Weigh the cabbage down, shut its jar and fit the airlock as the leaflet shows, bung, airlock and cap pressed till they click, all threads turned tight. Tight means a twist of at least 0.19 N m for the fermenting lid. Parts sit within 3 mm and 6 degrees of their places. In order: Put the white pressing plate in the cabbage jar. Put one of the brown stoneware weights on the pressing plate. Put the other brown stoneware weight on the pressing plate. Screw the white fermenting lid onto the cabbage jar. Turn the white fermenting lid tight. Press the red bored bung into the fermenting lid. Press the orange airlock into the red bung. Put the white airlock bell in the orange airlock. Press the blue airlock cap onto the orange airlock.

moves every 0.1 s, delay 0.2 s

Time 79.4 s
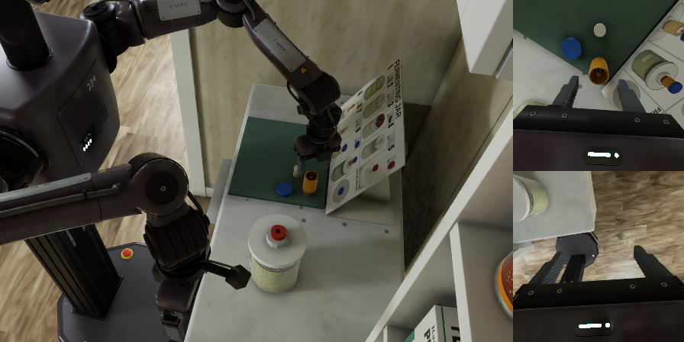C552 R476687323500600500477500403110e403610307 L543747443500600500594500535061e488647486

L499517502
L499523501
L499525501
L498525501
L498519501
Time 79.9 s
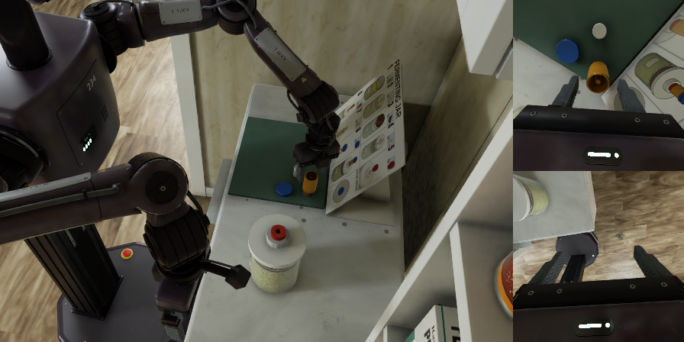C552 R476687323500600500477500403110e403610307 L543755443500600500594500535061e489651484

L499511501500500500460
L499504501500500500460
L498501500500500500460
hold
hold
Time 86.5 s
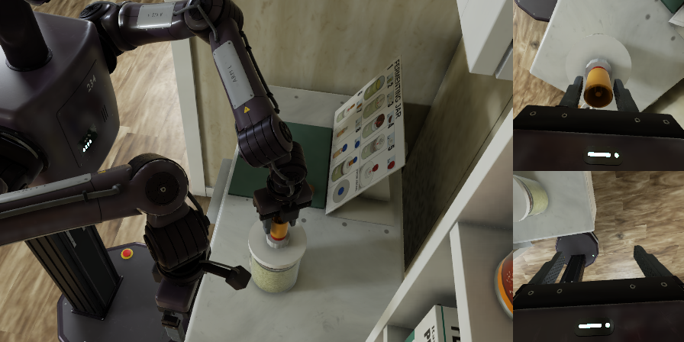C552 R476687323500600500477500403110e403610307 L517719381500600500594500535054e480631445

L499498502
L498494502
L498487501
L499479501
L499472504
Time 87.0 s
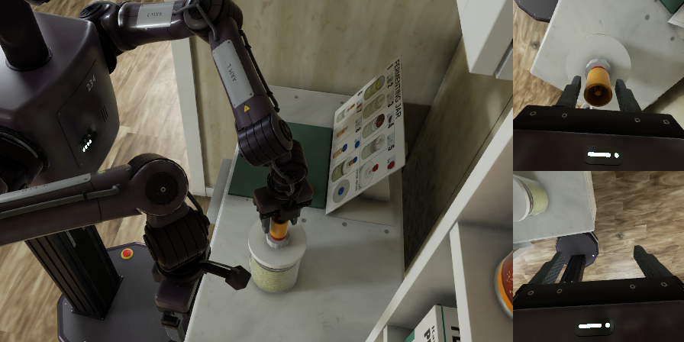C552 R476687323500600500477500403110e403610307 L517718381500600500594500535054e480630445

L500468508e490481501
L502472514500500500493e491480506
L503481522e497486513
L505492530e503492521
L508502538
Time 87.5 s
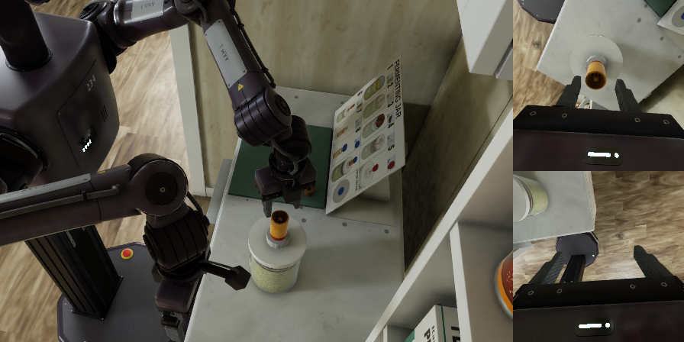C552 R476687323500600500477500403110e403610307 L517704383500600500594500535054e476621447

L510511545
L510520550
L510528552
L510533550
L509537548
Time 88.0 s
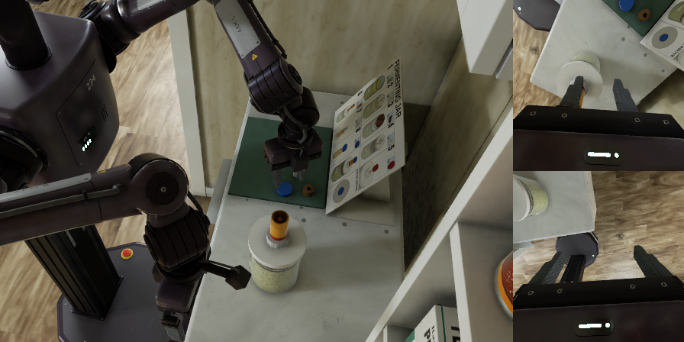C552 R476687323500600500477500403110e403610307 L522707404500600500594500535047e479620465

L509540545e509525531
L509542544e509530529
L509543544e507532528
L509542543e505534527
L509541542e503534524
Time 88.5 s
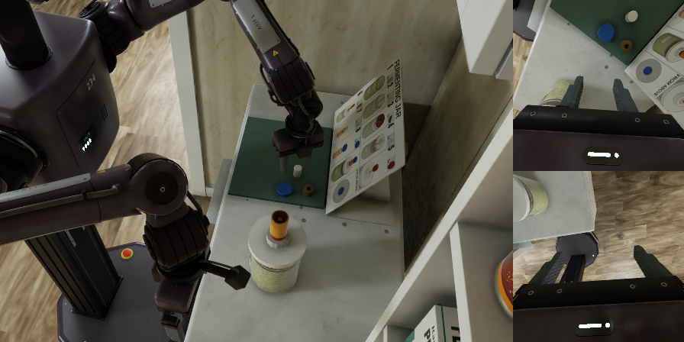C552 R476687323500600500477500403110e403610307 L528728430500600500594500535047e484631484

L508539540e501532521
L506535535e500526515
L505528528e499520511
L504522522e499520509
L503516516
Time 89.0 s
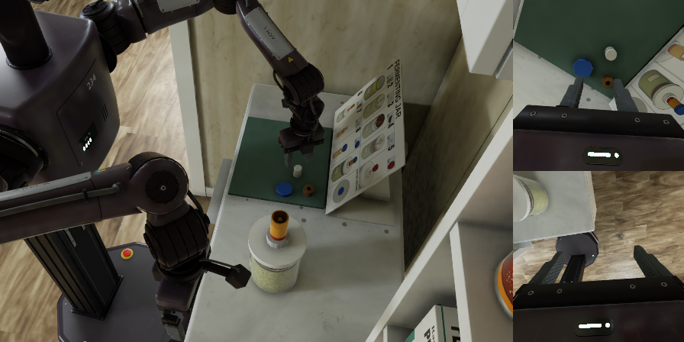C552 R476687324500600500477500403110e403610306 L534750452500600500594500535047e485647498

L502510511
L501504506
L499501502
hold
hold
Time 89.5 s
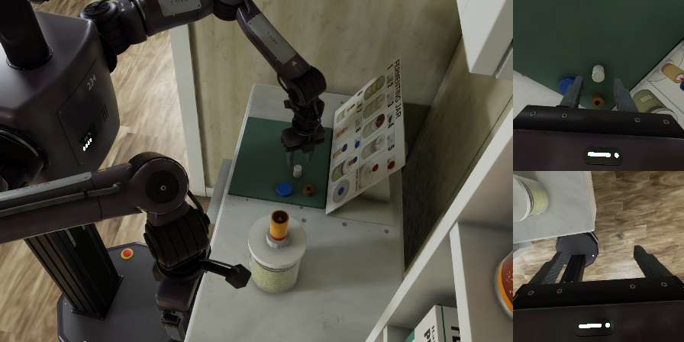C552 R476687323500600500477500403110e403610307 L536758460500600500594500535047e484653501

hold
hold
L499499498
hold
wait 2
L498502501
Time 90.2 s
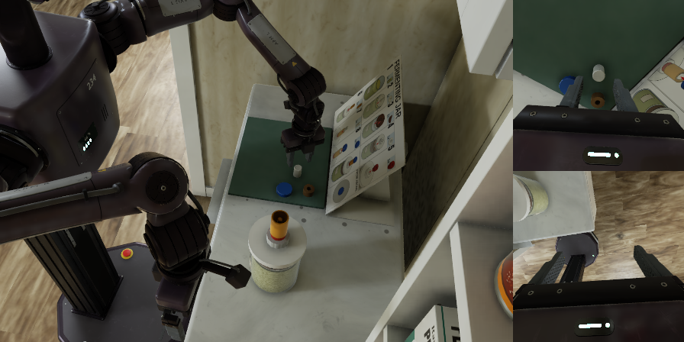C552 R476687323500600500477500403110e403610307 L536758459500600500594500535047e484653501

L499507501
L499512501
L499515500
L499513501
L499508501500500500471
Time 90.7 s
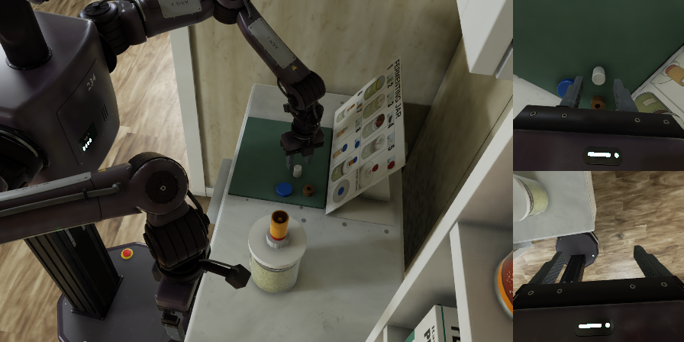C552 R476687323500600500477500403110e403610307 L536762459500600500594500535047e485655500

L499504500
hold
hold
hold
hold
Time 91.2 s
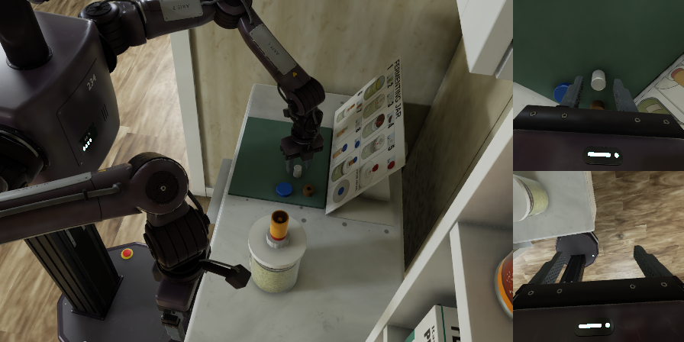C552 R476687323500600500477500403110e403610307 L536766459500600500594500535045e485658499

hold
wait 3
L498496499
L498491496
L497485492
L495479488
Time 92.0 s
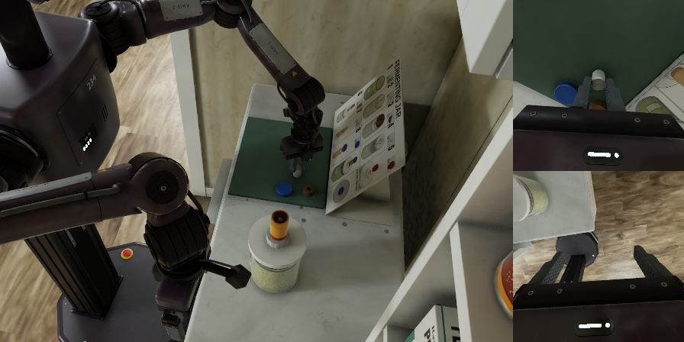C552 R476687323500600500477500403110e403610307 L536765459500600500594500535022e485657499

L495470483
L494463480
L493456476
L492451472
L492448471500500500500
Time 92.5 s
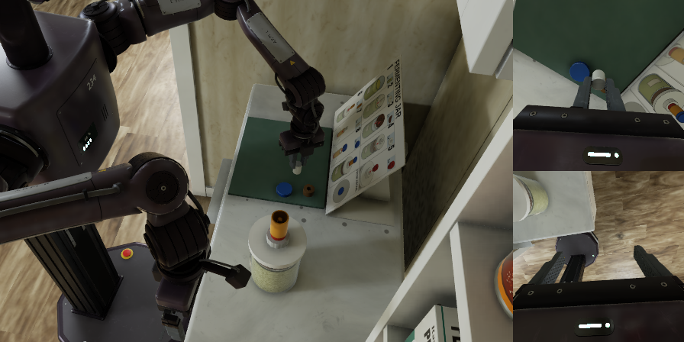C552 R476687323500600500477500403110e403610307 L533750450500600500594500535022e485651498

L491448470e499468480
L491449469e496460474
L491449467e495462471
L490453463e494467467
L489458460e492469462
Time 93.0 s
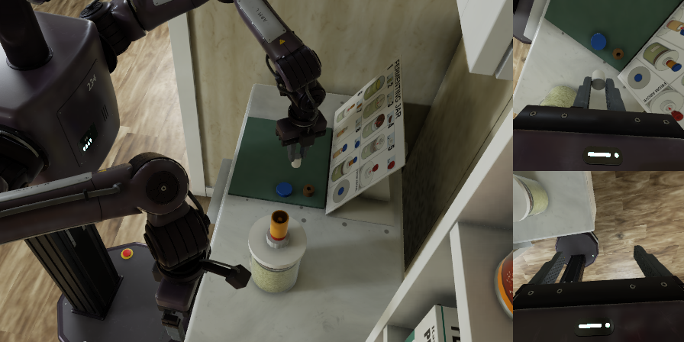C552 R476687323500600500477500403110e403610307 L529722433500600500594500535022e484635491

L488464455e491475458
L488469450e490480454
L487477448e490486452
L486483448e491494452
L487490452
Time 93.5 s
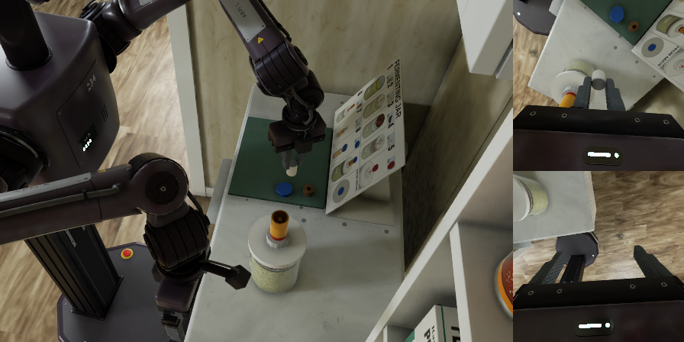C552 R476687323500600500477500403110e403610307 L523701408500600500594500535022e479619471

L489496458
L491499467
L492499475
L494499484
L496500491
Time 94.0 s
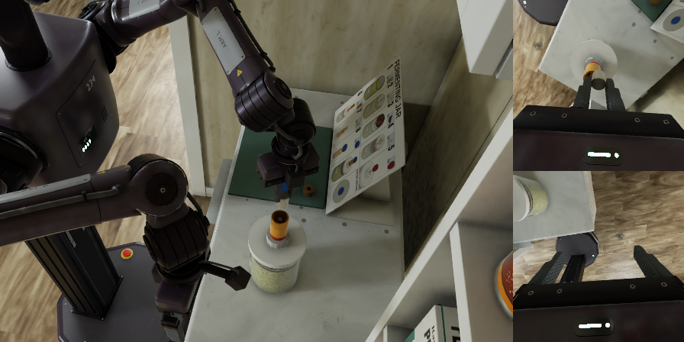C552 R476687323500600500477500403110e403610307 L517698383500600501594500535022e473619446

hold
L499499501
hold
hold
hold
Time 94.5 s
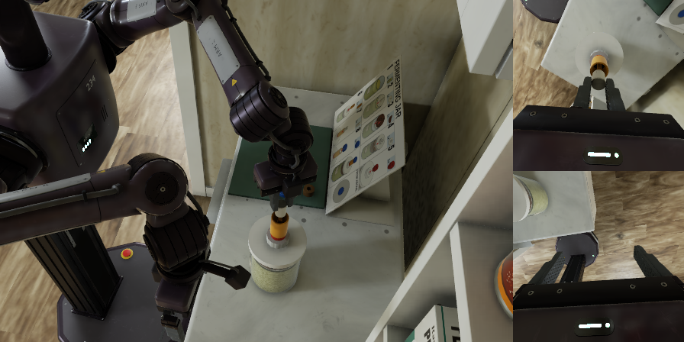C552 R476687323500600500477500403110e403610307 L516698380500600500594500535022e473619443

hold
L499500503
L499500504
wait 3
L498503502
L498508502
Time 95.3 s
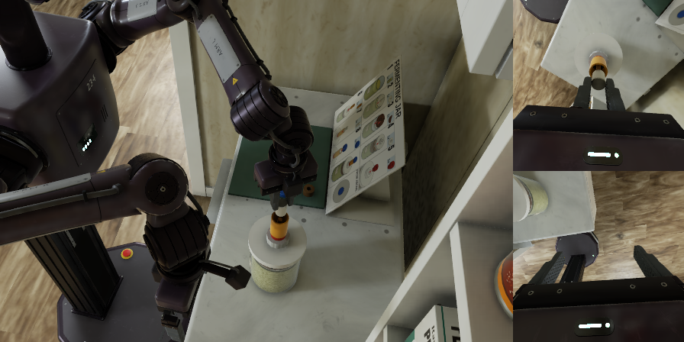C552 R476687323500600500477500403110e403610307 L517698381500600500594500535022e473619444

L498514502
L499518501
L499519501
L499516502
L498511502
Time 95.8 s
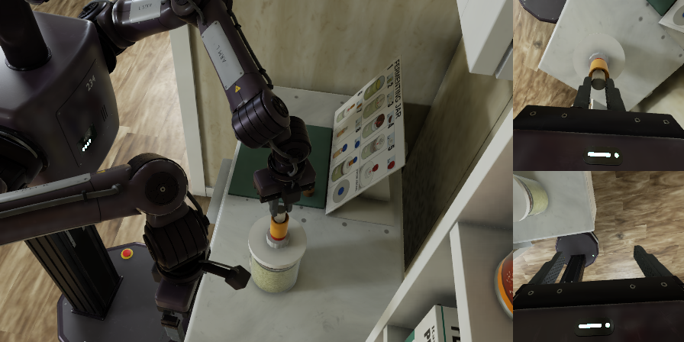C552 R476687323500600500477500403110e403610307 L516705381500600500594500535022e475622444

L498507502
hold
hold
hold
L500500501
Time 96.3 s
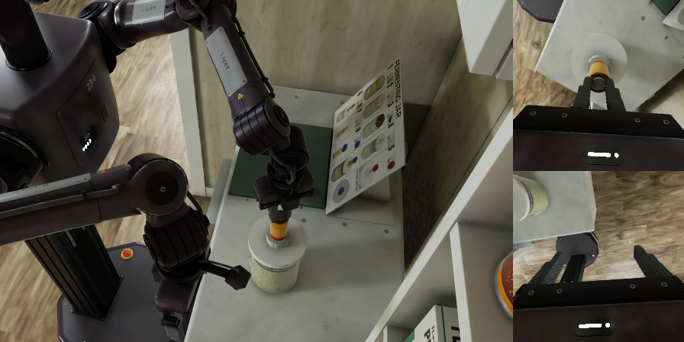C552 R476687323500600500477500403110e403610307 L516709381500600500594500535022e477625445

hold
L500500501
hold
hold
L499500502
L499500502500500500511
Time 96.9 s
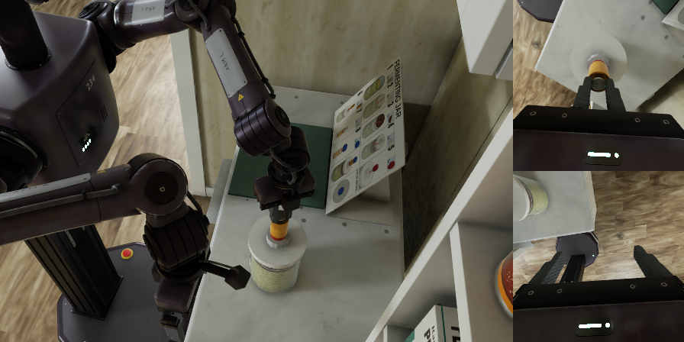C552 R476687323500600500477500403110e403610307 L517709380500600500594500535022e476625444

hold
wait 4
L499499502
L499495502
L499490503
L499482506499499500500
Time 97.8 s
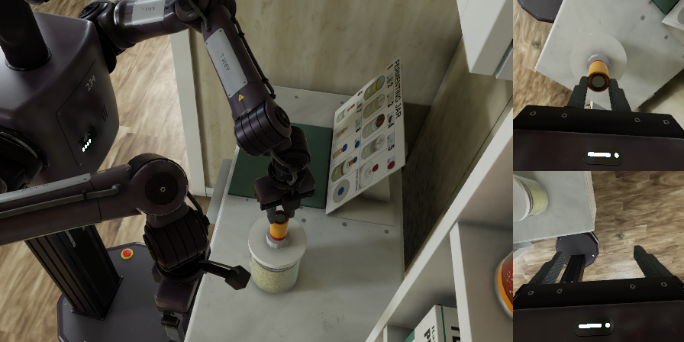C552 R476687323500600500477500403110e403610307 L517709380500600500594500535033e476625444

L499477510500499500537
L500481518500499500500
L501489526500498500500
L504502535
L505514542500498500500
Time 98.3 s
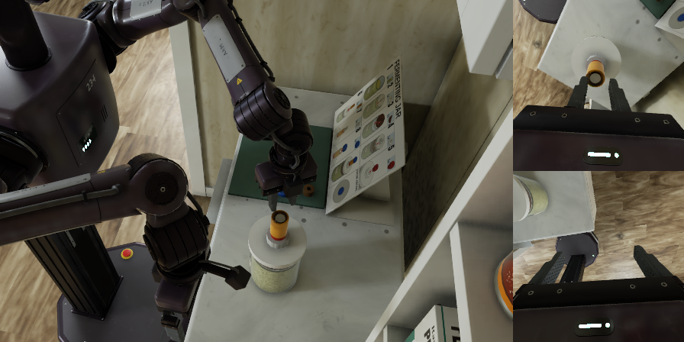C552 R476687323500600500477500403110e403610307 L517701384500600500593500536033e475620448

L505528546500498500500
L504538547500498500500
L503546545500498500500
L504549541500498500500
L504551539
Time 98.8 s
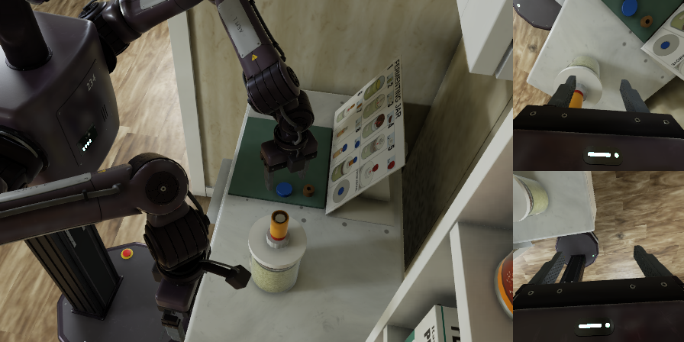C552 R476687323500600500477500403110e403610307 L520711406500600500592500540070e481622469

L503552538500499500500
L503552538500498500500e508533524
L504550537500498499500e507539525
L503546535e504536522
L502541530499499500500e502534517
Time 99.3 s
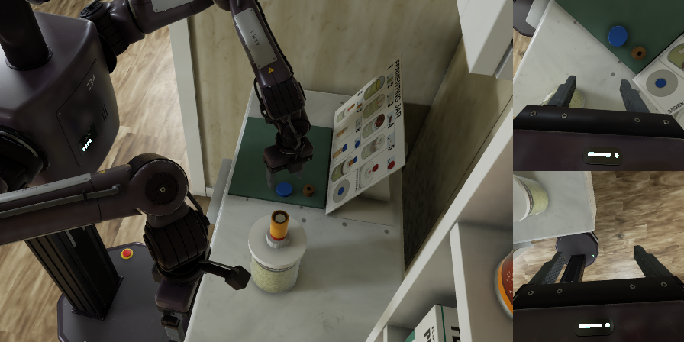C552 R476687323500600500477500403110e403610307 L523740428500600500590500543070e486637484

L502533524500499500500e501526511
L502525518500499499500
L500516512
L500509508
L500504504
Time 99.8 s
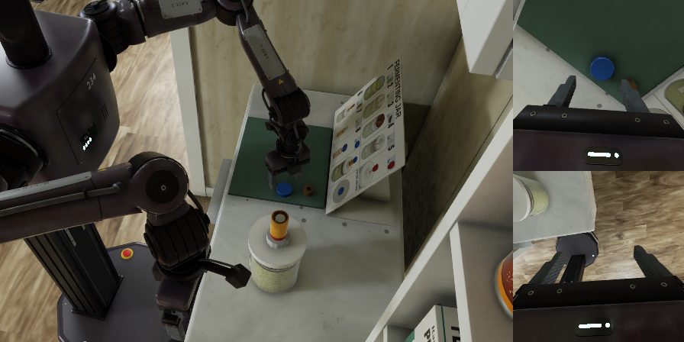C552 R476687324500600500477500403110e403610306 L525761443500600500590500545070e487652494

hold
hold
hold
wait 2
L499498499
hold
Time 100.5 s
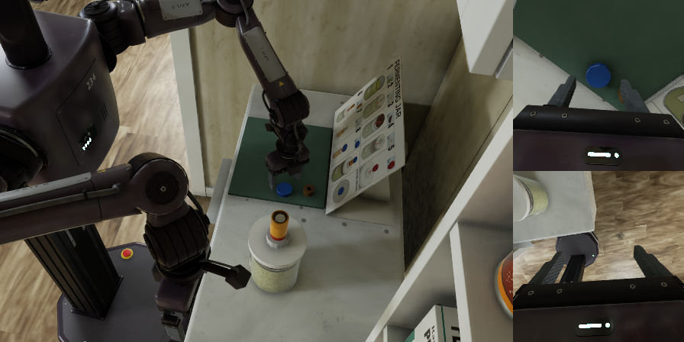C552 R476687323500600500477500403110e403610306 L525764445500600500589500545070e487653494

L499499499
hold
hold
L499503501
L499508502
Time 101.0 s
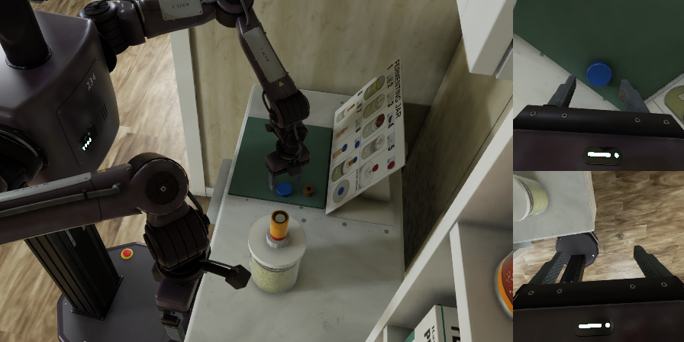C552 R476687323500600500477500403110e403610306 L525764444500600500589500545070e487653494

L499515502
L500519501
L500516501
L499510500500499500460
L499505500500500500460
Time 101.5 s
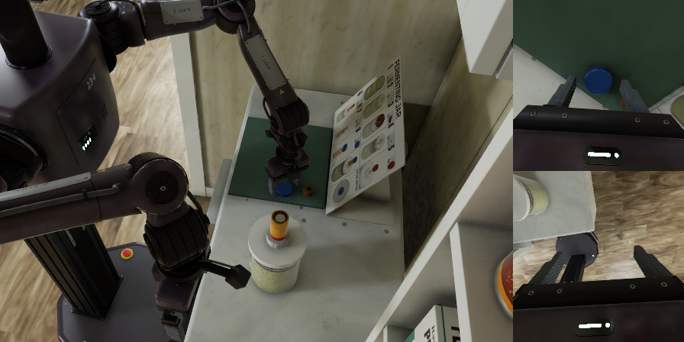C552 R476687323500600500477500403110e403610306 L526771444500600500589500545070e488657493

L498501500500500500460
hold
L499499501500500500460
L500499501500500500460
L499499501500500500490
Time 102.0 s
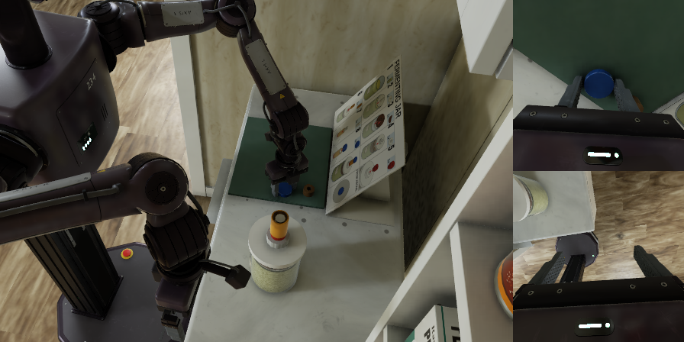C552 R476687323500600500477500403110e403610306 L525773444500600500589500545045e488659491

L499499501500500500490
L499499501500500500490
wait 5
L499495500
L499490500
L499481500
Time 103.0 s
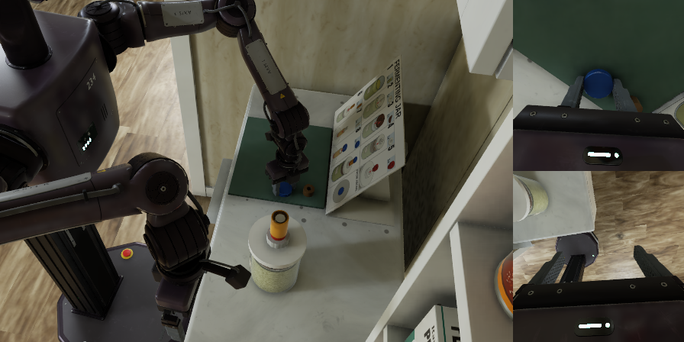C552 R476687323500600500477500403110e403610306 L526773444500600500589500545044e488659491

L499473499
L499463498
L498454496
L497446491
L496441486500500500500
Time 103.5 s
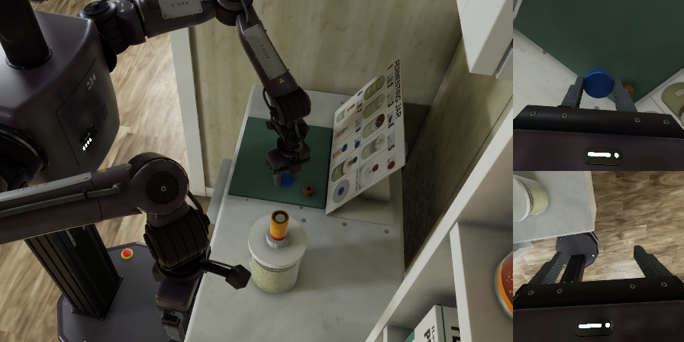C552 R476687323500600500477500403110e403610306 L526758443500600500589500545044e487652494

L496440479e497471489
L496443474e498471481
L495447467e498469472
L494451461e497468465
L492457454e495469457
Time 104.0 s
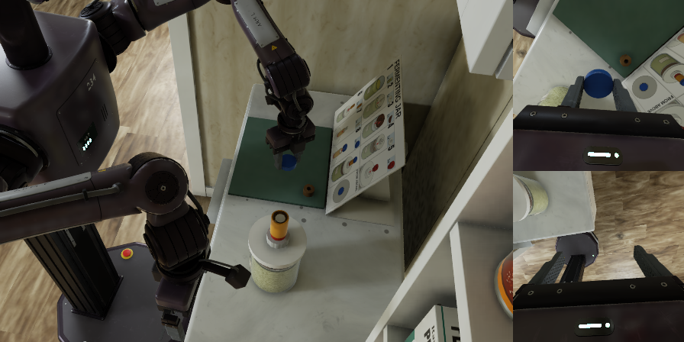C552 R476687323500600500477500403110e403610307 L524727432500600500589500545044e484637493

L491464449e494476452
L491472445e492481447
L492479444e492489445
L493486448e493498448
L492492454
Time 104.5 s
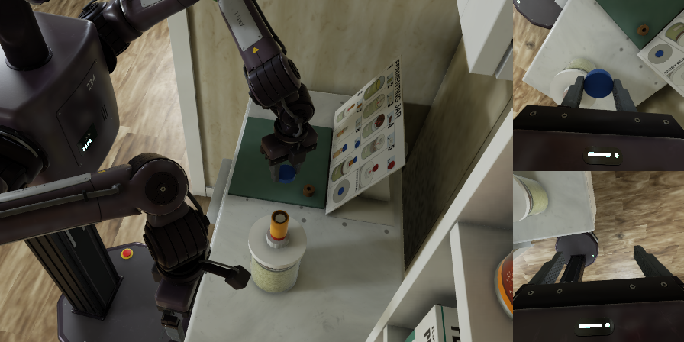C552 R476687323500600500477500403110e403610307 L520707405500600501589500545044e480621470

L493496463
L495497472
L497498482
L497499490
L498500497
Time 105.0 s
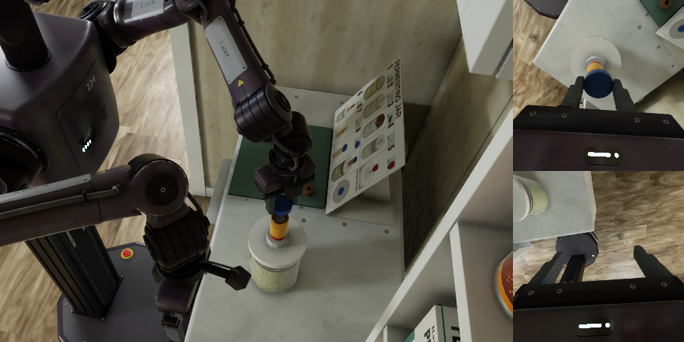C552 R476687323500600500477500403110e403610307 L517703382500600500589500545044e476622447

hold
L499500502
hold
hold
hold
hold
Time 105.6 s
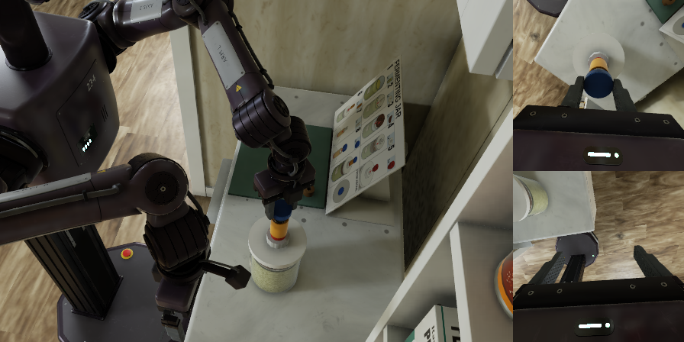C552 R476687323500600500477500403110e403610307 L517703380500600500589500545044e475623444

L499500503
hold
hold
hold
L498504502
L498509502
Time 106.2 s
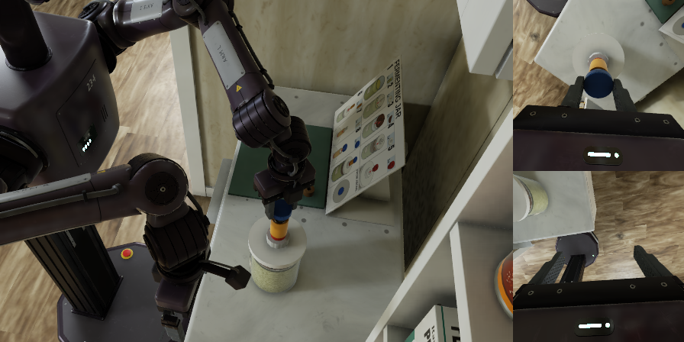C552 R476687323500600500477500403110e403610307 L517704381500600500589500545044e475623444

L499512502
L500513502
L499513502
L498511501
L498508501
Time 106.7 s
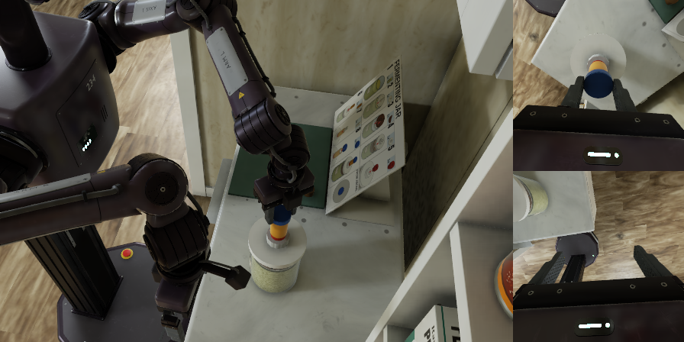C552 R476687323500600500477500403110e403610307 L517710381500600500589500545044e477625445

L498507502
L499508502
L499507502
hold
hold
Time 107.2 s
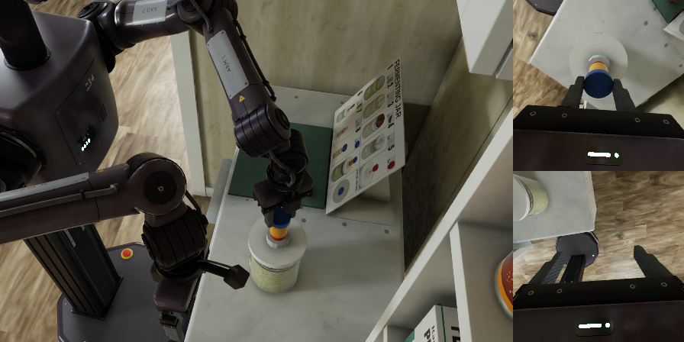C552 R475687323500600500477500403110e403610307 L517711380501600500589500545044e478627445

L499505502
L499502502
L498500502
L498498502
hold
hold
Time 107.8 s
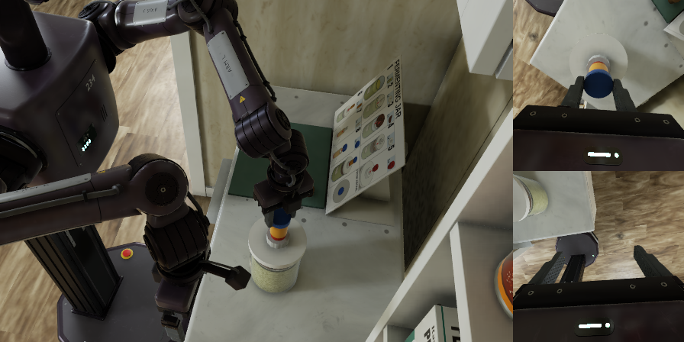C552 R476687323500600500477500403110e403610307 L517711380500600500589500545044e478627445

hold
hold
L499498502500500500517
hold
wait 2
L498498502
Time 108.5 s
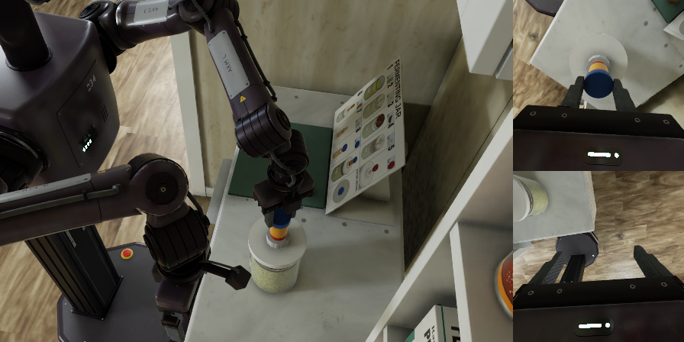C552 R476687323500600500477500403110e403610307 L517711380500600500589500545044e478626445

hold
L499497502
L499493502
L498485503
L496475504
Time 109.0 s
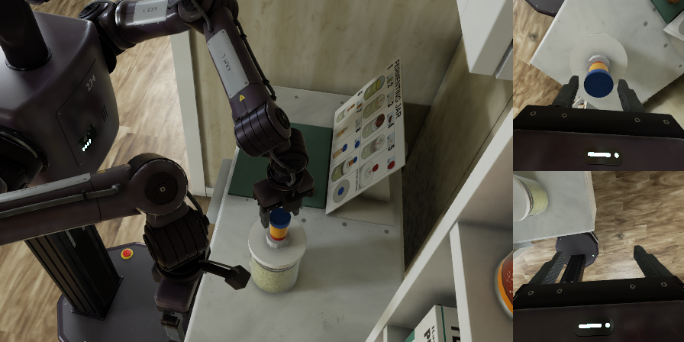C552 R476687323500600500477500403110e403610307 L517711381500600500589500545061e477626445

L492470510500500500538e491481506
L486471519e490474517
L481476528e492475528
L476481534e495480537
L476485535e497486537
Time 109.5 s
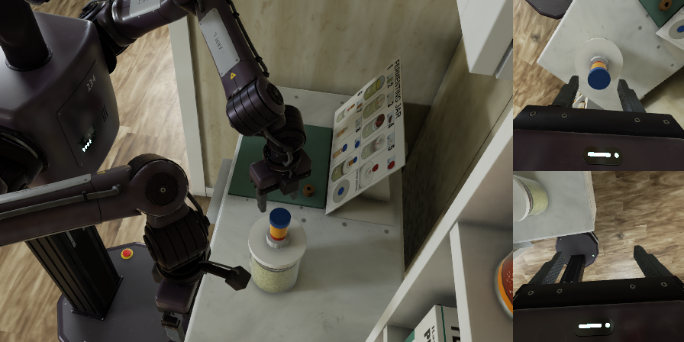C552 R476687323500600500477500403110e403610307 L514698384501600500589499545061e474617450

L479488531e493486531
L483491523e490487521
L488494514e493492512
L493497508
hold
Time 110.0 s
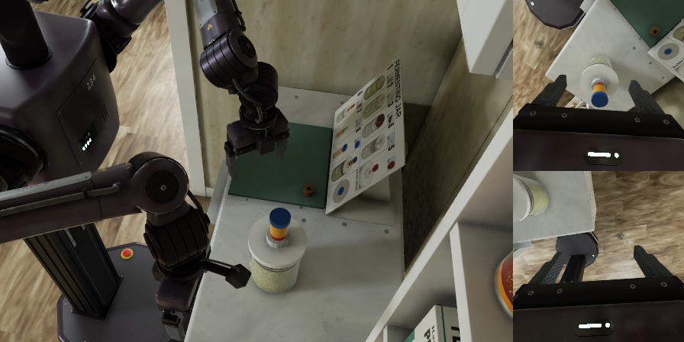C552 R476687324500600500477500403110e403610307 L503690401501600500589499545099e470607469

hold
hold
hold
hold
hold
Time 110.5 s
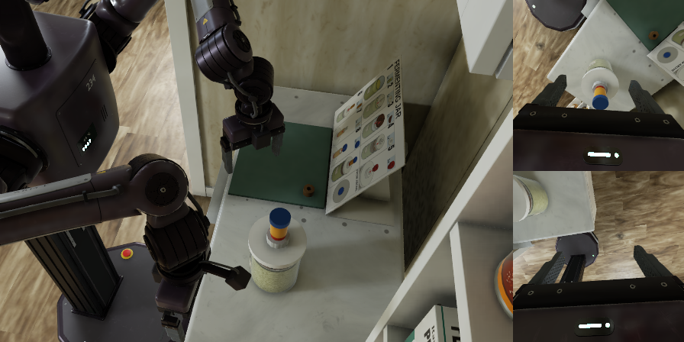C552 R476687323500600500477500403110e403610307 L501690402500600500589500545099e469606471

hold
hold
hold
hold
hold
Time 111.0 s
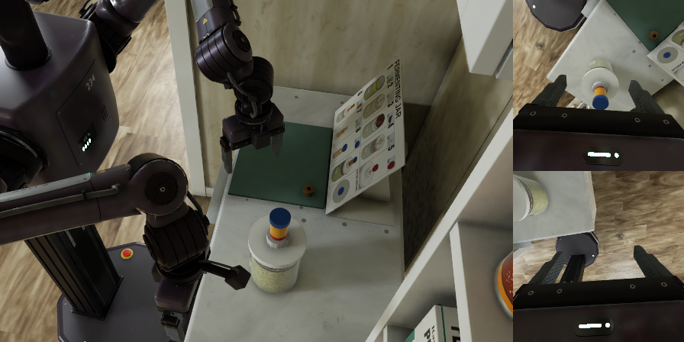C552 R476687323500600500477500403110e403610307 L501690402500600500589500545099e469606471

hold
hold
hold
hold
hold
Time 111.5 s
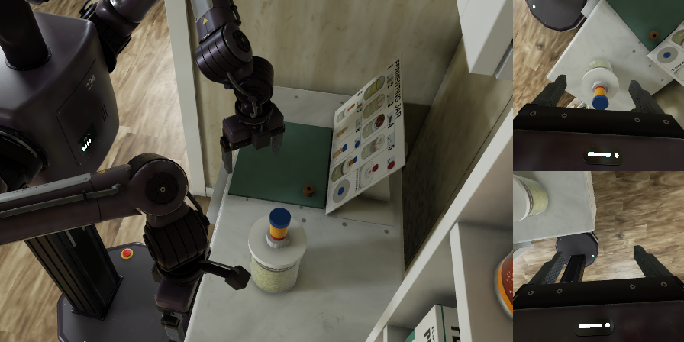C552 R476687323500600500477500403110e403610307 L501690402500600500589500545099e469606471

done
